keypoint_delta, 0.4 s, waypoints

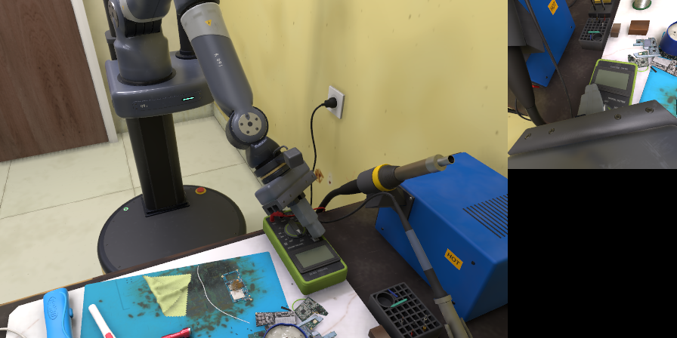R 109 485 492, 56 69 -45, -62 -1 -78, 0. Camera 541, -1 58 82, 100 1 0

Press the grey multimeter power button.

R500504500503500503497500496
